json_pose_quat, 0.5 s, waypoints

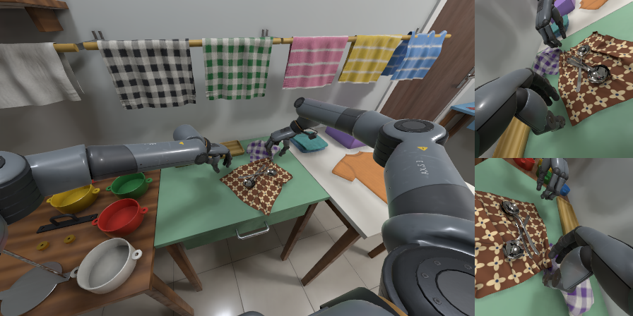R 649 -376 847, 2 7 -100, 40 91 7, 31, tips 17 23 124, 26 70 125, 6 71 125, -13 40 67. L 622 -111 855, 3 -5 -100, -49 87 -6, 31, tips 17 -23 124, 26 -70 125, 6 -70 125, -13 -40 66. Base. Head -17 40. Camera 132 -25 1319, 73 -23 -64, -30 -95 0
{"right": {"position": [0.649, -0.376, 0.847], "rotation": [0.002, 0.207, 0.978, 0.036], "gripper": 0.031, "thumb": [0.017, 0.023, 0.124], "index": [0.026, 0.070, 0.125], "middle": [0.006, 0.071, 0.125], "ring": [-0.013, 0.040, 0.067]}, "left": {"position": [0.622, -0.111, 0.855], "rotation": [0.009, -0.254, 0.967, -0.027], "gripper": 0.031, "thumb": [0.017, -0.023, 0.124], "index": [0.026, -0.070, 0.125], "middle": [0.006, -0.070, 0.125], "ring": [-0.013, -0.040, 0.066]}, "base": [0.000, 0.000, 0.000], "head": [-0.302, 0.699]}

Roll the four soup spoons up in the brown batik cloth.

{"right": {"position": [0.547, -0.395, 0.839], "rotation": [0.000, 0.167, 0.985, 0.035], "index": [0.026, 0.071, 0.125], "middle": [0.006, 0.071, 0.124]}, "left": {"position": [0.619, -0.127, 0.830], "rotation": [0.011, -0.292, 0.956, -0.027], "gripper": 0.029, "thumb": [0.017, -0.024, 0.124], "index": [0.026, -0.069, 0.125]}}
